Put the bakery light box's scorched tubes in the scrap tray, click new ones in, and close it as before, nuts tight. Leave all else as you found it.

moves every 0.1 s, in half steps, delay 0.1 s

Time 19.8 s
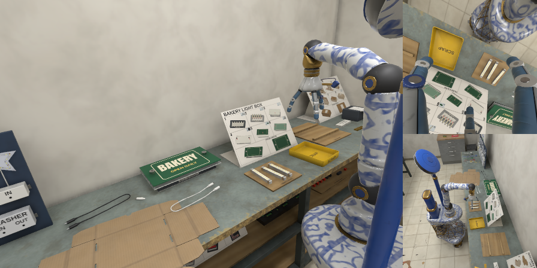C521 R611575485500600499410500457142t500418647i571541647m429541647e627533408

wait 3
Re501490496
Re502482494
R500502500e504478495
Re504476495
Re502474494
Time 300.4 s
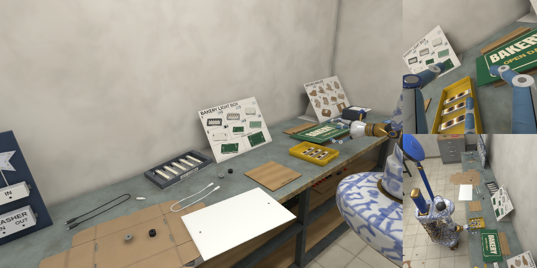C521 R659615517442524578550586512086t500443647i541524647m458524647e689523442

R378484445516470486500t500509500i489494500m510494500
R378486448518468487500t500510500i489494500m511494500
R377490451519466490500t500512500i495497500m509495500
R374492452518464491500t500512500i495497500m505497500
R374496456517462493500t500513500m503498500
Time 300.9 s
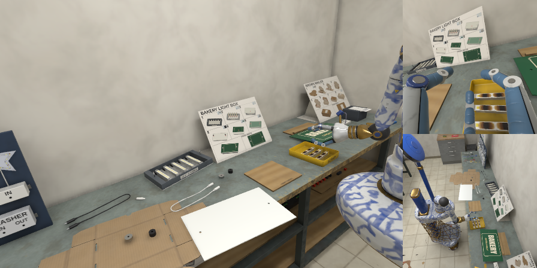C521 R629611503428522566555575536055t500457647i527516647m472516647e679518445

R374500461518462496500t500505499i492496498m507496498
R375502464517460498500t500519492i475486487m525486487
R374504465516458499500t500502500i499499500m501500500
R374506470515456501500t500512497i491494496m509495496
R373510474515454501500t500495504i513507506m487508506
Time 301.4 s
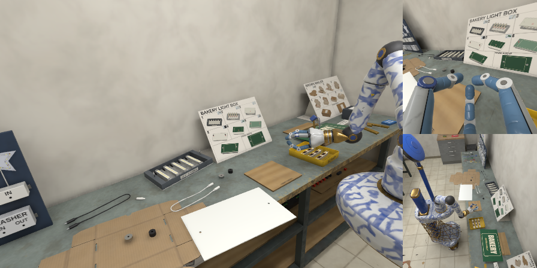C521 R590611490408516536537563568014t500478643i510506641m490506641e666522453

R371508475512452502500
R372506473512450504500
R380502471511448506500t500497500
R391494470509448505500
R413486472508448506500i501501500m499500500
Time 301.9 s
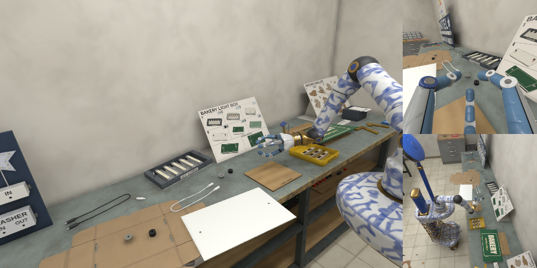C521 R558612482401511497503555584036t500474647i522513647m478513647e647533463

R437484474506450505500
R467490485504470502500
R489496494502490501500
hold
hold
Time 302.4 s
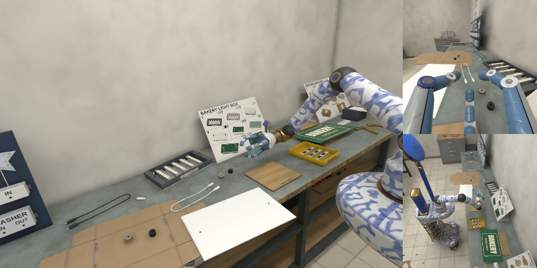C521 R541610475409508459468549581038t500473646i524514647m477514647e634540465

R500500500
B501496500
B504489500
B506481500
B508473500
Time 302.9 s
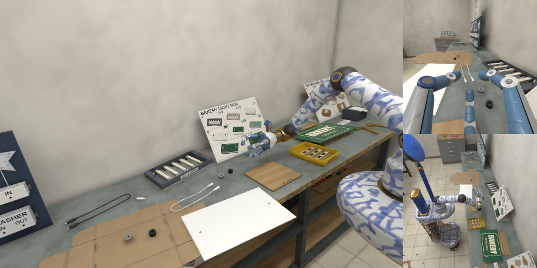C521 R542610476409507460468549581038t500473646i524514647m477514647e636540467

B510466500
B513460500
B515453499
B516447499
B518443500
